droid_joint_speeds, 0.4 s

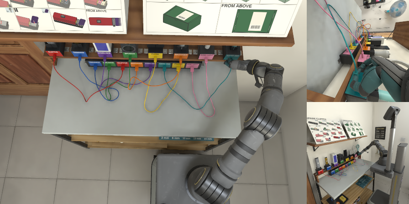R joints 35 55 4 71 -116 -65 11, 605 -148 131, 67 7 -73, 2 99 12, 2, tips 16 29 90, 16 49 92, 6 38 53. Torso joints 576. Base. Camera 88 197 1145, 29 1 -96, 2 -100 0

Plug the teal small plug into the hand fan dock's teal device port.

[-0.12, -0.02, -0.11, -0.11, -0.21, -0.02, -0.01, 1.00, 0.000, 0.000, 0.000, 0.000, 0.000, 0.000, 0.000, 0.000, 0.000, 0.000, 0.000, 0.000, 0.000]
